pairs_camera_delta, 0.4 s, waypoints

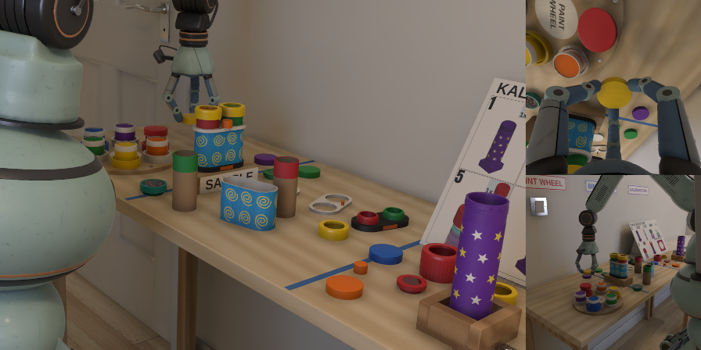R -151 -128 1545, -5 95 31, 87 -11 48, 44, tips 0 -28 145, 27 16 146, -27 16 146. Base. Camera 451, 6 -95 -30

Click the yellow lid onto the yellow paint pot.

position x=-106 y=+12 z=-89 rotation rx=-0.5 ry=+0.3 rz=+0.4 grip=-15 thumb thumb_x=+0 thumb_y=+31 thumb_z=-16 index index_x=-39 index_y=-22 index_z=-26 middle middle_x=+39 middle_y=-23 middle_z=-27 | base forward=+0 left=+0 turn_left=+0.0
